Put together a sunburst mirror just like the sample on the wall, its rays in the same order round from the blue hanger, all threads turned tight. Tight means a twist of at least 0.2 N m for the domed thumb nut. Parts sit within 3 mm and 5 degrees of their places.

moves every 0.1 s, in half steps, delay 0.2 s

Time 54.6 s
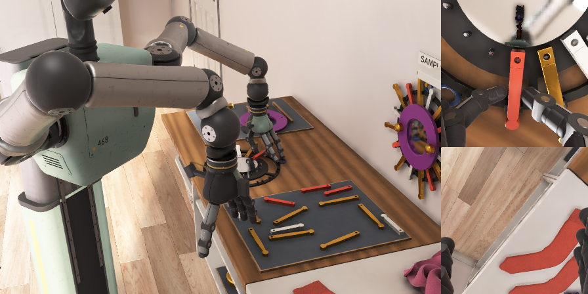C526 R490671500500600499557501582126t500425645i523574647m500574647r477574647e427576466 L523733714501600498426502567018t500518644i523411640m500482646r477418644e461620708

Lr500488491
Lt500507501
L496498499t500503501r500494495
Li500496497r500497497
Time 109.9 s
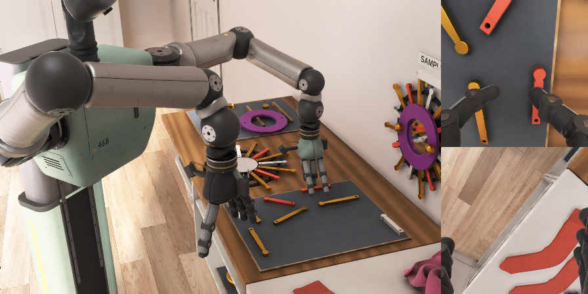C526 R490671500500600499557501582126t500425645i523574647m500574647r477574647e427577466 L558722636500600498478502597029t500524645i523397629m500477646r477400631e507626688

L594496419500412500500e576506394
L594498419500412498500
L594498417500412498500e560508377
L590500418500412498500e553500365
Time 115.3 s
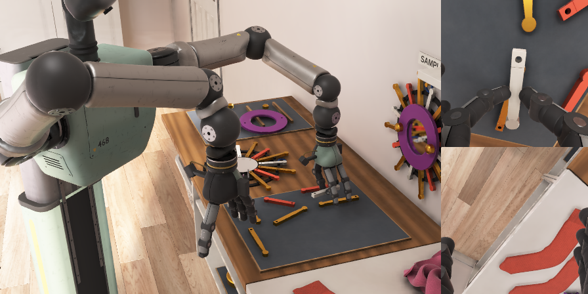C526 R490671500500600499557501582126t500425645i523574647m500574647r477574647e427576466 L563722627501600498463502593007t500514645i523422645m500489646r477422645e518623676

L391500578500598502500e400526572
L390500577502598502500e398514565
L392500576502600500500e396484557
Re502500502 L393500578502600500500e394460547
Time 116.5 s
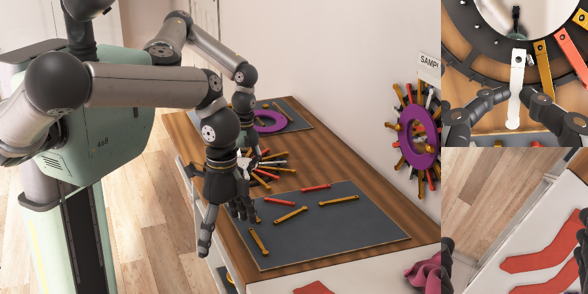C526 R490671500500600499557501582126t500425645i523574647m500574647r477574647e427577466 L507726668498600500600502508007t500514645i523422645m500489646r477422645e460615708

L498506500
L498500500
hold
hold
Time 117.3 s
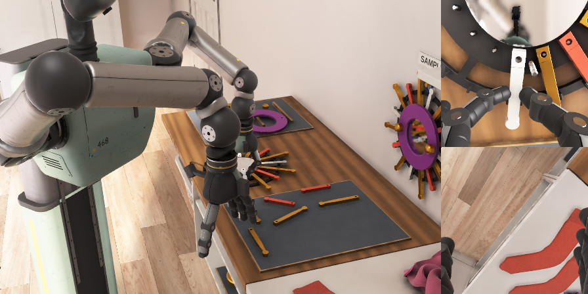C526 R490671500500600499557501582126t500425645i523574647m500574647r477574647e427577466 L507729669498600500600502506007t500514645i523422645m500489646r477422645e462616708

L496506501
L496508501
L498508498
L500506498
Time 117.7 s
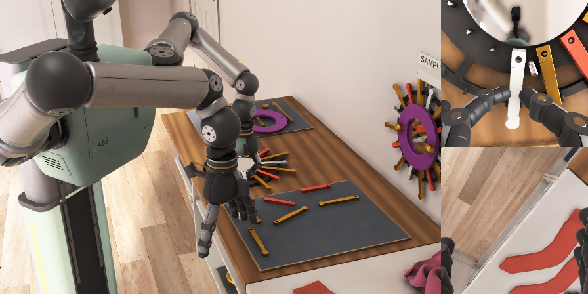C526 R490671500500600499557501582126t500425645i523574647m500574647r477574647e427577466 L507731668498600501600502506007t500514645i523422645m500489646r477422645e464617708

L498504500
L498502500
hold
hold
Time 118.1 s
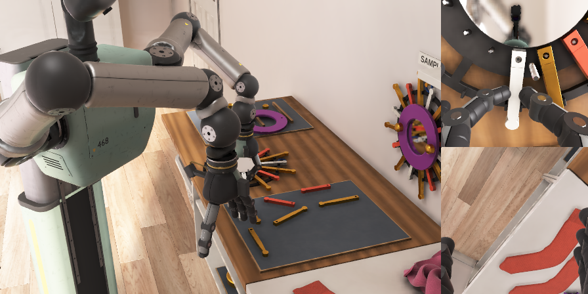C526 R490671500500600499557501582126t500425645i523574647m500574647r477574647e427577466 L507733668498600501600502506007t500514644i523422645m500489646r477422645e465617708

Lt500494498m500510496
L498500498t500499500m500501500
Lt500501500m500499500
hold
Lt500501500m500499500
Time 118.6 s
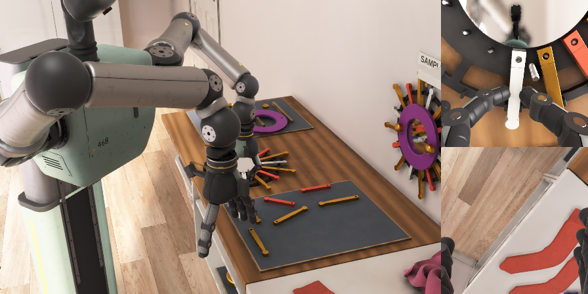C526 R490671500500600499557501582126t500425645i523574647m500574647r477574647e427577466 L507733668498600501600502506008t500514645i523422645m500488646r477422645e465617707

Lt500501500
Lt500505500i500498499m500495500r500498499
Lt500510500i500488493m500491500r500488494
Li500486492r500483491
Lt500505500i500486492r500486492
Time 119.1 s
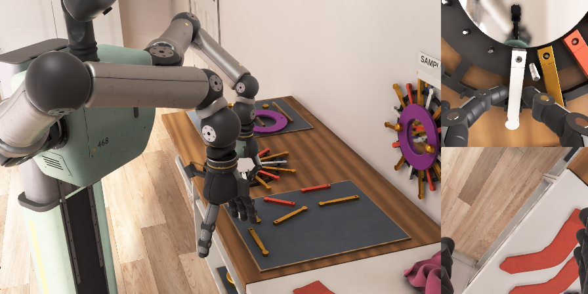C526 R490671500500600499557501582126t500425645i523574647m500574647r477574647e427577466 L507733668498600501600502506015t500518645i523421645m500485647r477421644e465617707

Li500485490r500488491
Li500489492r500492494
Li500492494r500493494
hold
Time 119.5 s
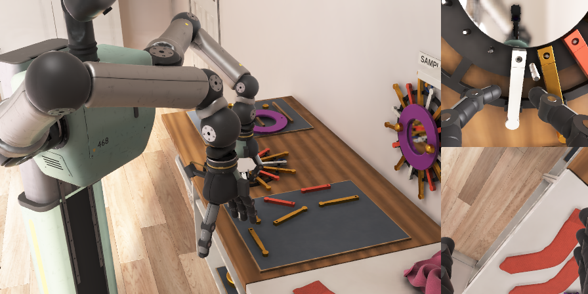C526 R490671500500600499557501582126t500425645i523574647m500574647r477574647e427577466 L507733668498600501600502506029t500525645i523403634m500478647r477404634e465617707

L498496500i500498498
Lr500498499
L496490501
L496480501
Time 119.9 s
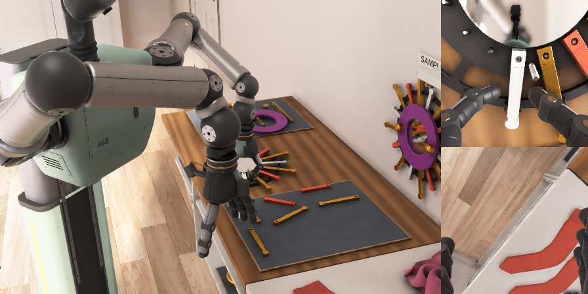C526 R490671500500600499557501582126t500425645i523574647m500574647r477574647e427577466 L507733668498600501600502506029t500525645i523398630m500478647r477398630e465617707

L502466498498504500500e488502501
L512452491498508500500i500497498r500499499
L527452484500518500500
L544466476500530500500i500496496
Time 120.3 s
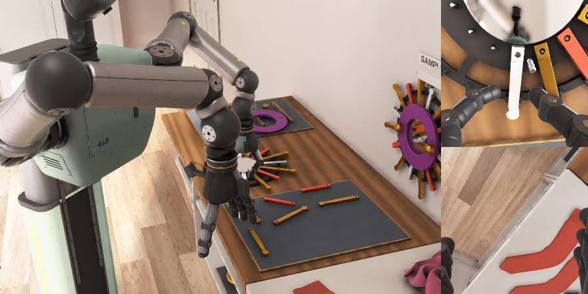C526 R490671500500600499557501582126t500425645i523574647m500574647r477574647e427577466 L508728668498600500600502504029t500525645i523401632m500478647r477399631e463616708

L566482466500540500500i500498498
L584492456500546500500
L597496449500550500500e605530468
L599498447502550500500
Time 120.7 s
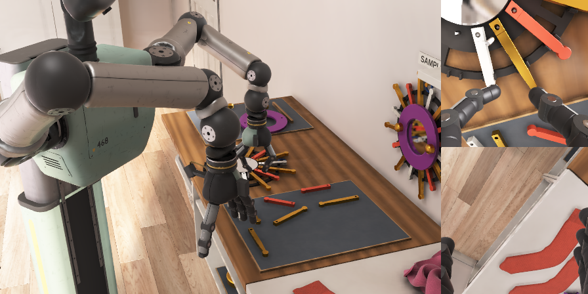C526 R490671500500600499557501582126t500425645i523574647m500574647r477574647e427577466 L520722662498600501598502479029t500525645i523398629m500478647r477399631e471617706

L602496446502552498500
L599496447500552498500
L600496446500552498500
L600498446502550498500
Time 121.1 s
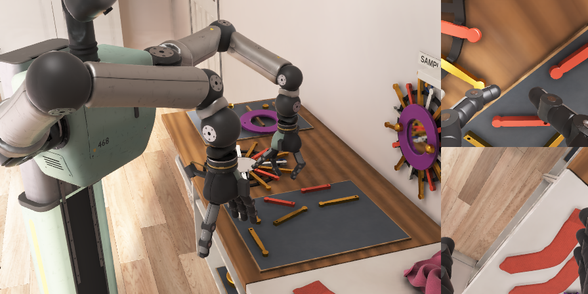C526 R490671500500600499557501582126t500425645i523574647m500574647r477574647e427577466 L542722650498600501583502444029t500525645i523397629m500478647r477399631e493622698

L600500446502550498500
L597500449502550498500
L588506453502550498500e565514426
L571520461502544498500e556510430
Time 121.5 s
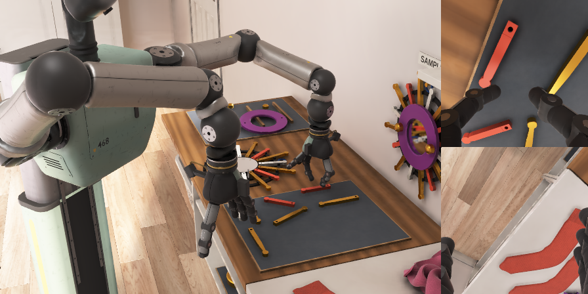C526 R490671500500600499557501582126t500425645i523574647m500574647r477574647e427577466 L562722640498600502560502420029t500525645i523397629m500478647r477399631e511627684

L555524471500534498500
L533522482500522498500
L515512493502512498500
L503504497
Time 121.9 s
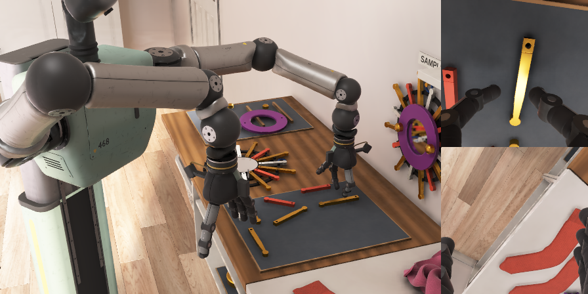C526 R490671500500600499557501582126t500425645i523574647m500574647r477574647e426577466 L579727631499600502529502404029t500525645i523397629m500478647r477399631e523630669

hold
hold
L500504498t500499500m500501500
L502512498498498498500t500495499i500501501m500507498r500499499
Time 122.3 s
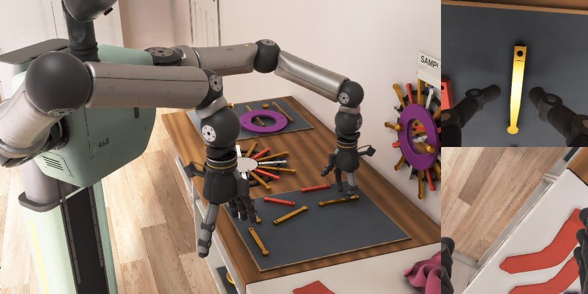C526 R490671500500600499557501582126t500425645i523574647m500574647r477574647e426577466 L581728630499600503525503403029t500525645i523397629m500478647r477399631e525631667

L500516498t500498500i500499500m500502500
L498518500t500497499i500500501m500504499
L498514498t500493498i500503503m500509497r500501500
L496510499t500499500i500501500m500499500r500497497
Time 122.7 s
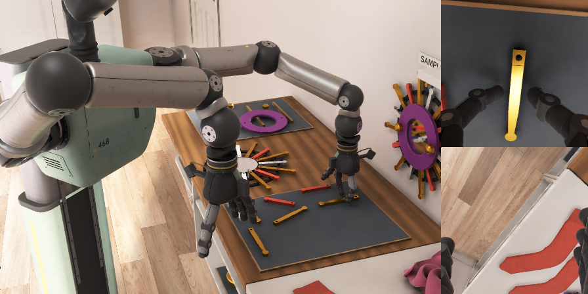C526 R490671500500600499557501582126t500425645i523574647m500574647r477574647e426577466 L581731630500600502526502404023t500522645i523397629m500481646r477399631e525632667

L496504499i500499499
Lm500495502r500497498
Lt500503501r500497498
Li500496496r500497497
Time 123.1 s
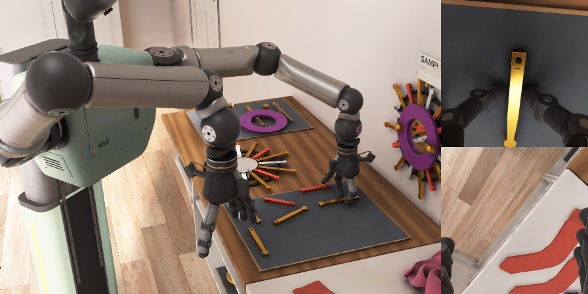C526 R490671500500600499557501582126t500425645i523574647m500574647r477574647e426577466 L581733630500600502526501404019t500519644i523400632m500482646r477400632e525632666

Lt500501501i500497498m500500501
L498500498500502500500t500497501m500504501
L496500499
L498500498500502500500t500496500m500505500
Lt500495500m500506500
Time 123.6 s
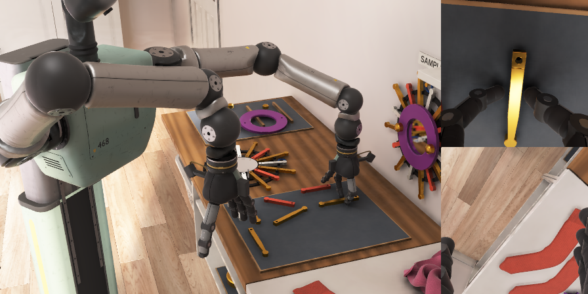C526 R490671500500600499557501582126t500425645i523574647m500574647r477574647e427577466 L581733630500600502526501403019t500519644i523399630m500482647r477400632e525632666

Lt500495500m500506500
L496500499t500495500m500505500
Lt500498499m500505498
L498502500t500492496i500504504m500515493r500500499
